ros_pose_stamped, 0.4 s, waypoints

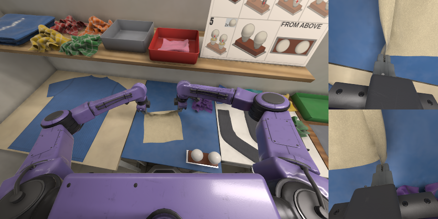R 524 -106 61, 1 0 -100, 100 7 1, 2. L 508 133 56, 1 0 -100, -100 8 -1, 2. Base. Head 0 57. Camera 120 0 695, 54 0 -84, 0 -100 0
right_pose: {position: {x: 0.5242, y: -0.1061, z: 0.0605}, orientation: {x: 0.680, y: 0.733, z: 0.001, w: 0.004}}
right_gripper: {position: 0.0016}
left_pose: {position: {x: 0.5081, y: 0.1328, z: 0.0561}, orientation: {x: -0.679, y: 0.734, z: -0.003, w: 0.002}}
left_gripper: {position: 0.0023}
base: {forward: 0.0000, left: 0.0000, turn_left: 0.000}
head: {pan: 0.000, tilt: 1.001}

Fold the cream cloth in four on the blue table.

right_pose: {position: {x: 0.4695, y: -0.1105, z: 0.0799}, orientation: {x: 0.680, y: 0.733, z: -0.001, w: 0.002}}
right_gripper: {position: 0.0034}
left_pose: {position: {x: 0.4569, y: 0.1295, z: 0.0782}, orientation: {x: -0.723, y: 0.691, z: 0.002, w: -0.003}}
left_gripper: {position: 0.0045}
head: {pan: 0.002, tilt: 1.002}
